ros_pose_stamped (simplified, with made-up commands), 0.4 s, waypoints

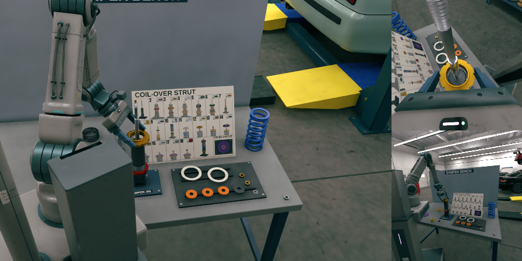R 231 -309 242, -55 -45 -71, -62 78 0, 85. Base. Camera -647 177 1053, 60 -51 -62, -61 -79 6
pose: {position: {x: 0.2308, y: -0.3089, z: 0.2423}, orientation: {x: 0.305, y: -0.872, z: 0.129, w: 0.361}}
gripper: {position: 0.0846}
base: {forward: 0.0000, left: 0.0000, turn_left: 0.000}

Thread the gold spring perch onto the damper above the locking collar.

pose: {position: {x: 0.2313, y: -0.3083, z: 0.2036}, orientation: {x: 0.305, y: -0.872, z: 0.129, w: 0.362}}
gripper: {position: 0.0757}
